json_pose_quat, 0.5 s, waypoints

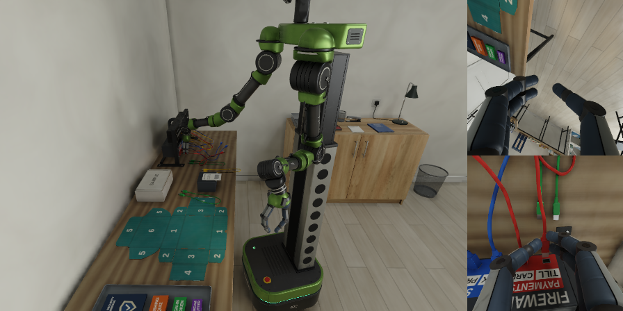R 546 -586 865, 12 5 -99, 19 98 7, 7, tips 0 -13 145, 12 10 147, -12 12 147. L 282 427 992, 33 34 -88, -94 6 -33, 22, tips 0 20 146, 12 -19 147, -12 -19 147. Base. Camera 602 1121 1706, -21 -86 -46, -97 24 -1
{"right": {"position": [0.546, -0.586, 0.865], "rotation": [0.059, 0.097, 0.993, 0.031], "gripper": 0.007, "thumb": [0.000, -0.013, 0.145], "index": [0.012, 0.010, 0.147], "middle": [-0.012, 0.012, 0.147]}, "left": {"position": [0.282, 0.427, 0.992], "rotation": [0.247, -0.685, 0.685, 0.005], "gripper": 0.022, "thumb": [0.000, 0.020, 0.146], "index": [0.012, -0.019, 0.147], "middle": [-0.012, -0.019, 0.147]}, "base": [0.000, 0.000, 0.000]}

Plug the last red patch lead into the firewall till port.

{"right": {"position": [0.559, -0.588, 0.866], "rotation": [0.059, 0.097, 0.993, 0.043], "gripper": 0.000, "thumb": [0.000, -0.004, 0.142], "index": [0.012, 0.003, 0.144], "middle": [-0.012, 0.003, 0.143]}, "left": {"rotation": [0.247, -0.685, 0.685, 0.004]}}
